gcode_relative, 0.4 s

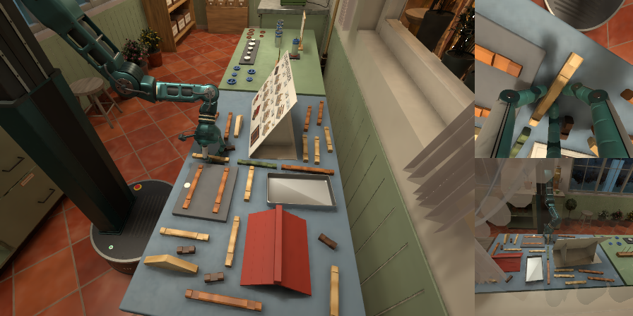R 470 -18 17, 0 0 -100, 16 99 0, 30, tips 0 -22 153, 21 12 152, -21 12 152. Base. Camera 630 -663 666, -6 70 -71, 100 6 -3

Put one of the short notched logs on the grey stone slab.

G91 G1 X-0.2 Y-0.5 Z0.1 A0.0 B0.0 C0.0 S24.0
M100 (thumb) 0.0 -0.6 0.3
M100 (index) 1.9 0.2 0.4
M100 (middle) 3.3 -2.1 0.3
